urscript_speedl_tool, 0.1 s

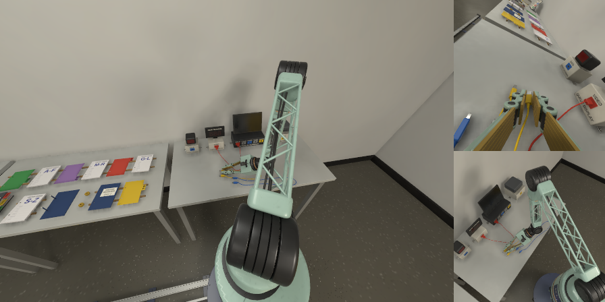R -14 878 719, -79 56 25, 1 -39 92, 16. Base. Camera 911, 0 69 73, 100 0 0

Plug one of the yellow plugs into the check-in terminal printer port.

speedl(in_tool([0.000, 0.000, 0.000, 0.00, 0.00, 0.00]), a=5)
rq_move(235)
set_base([0.000, 0.000, 0.00])
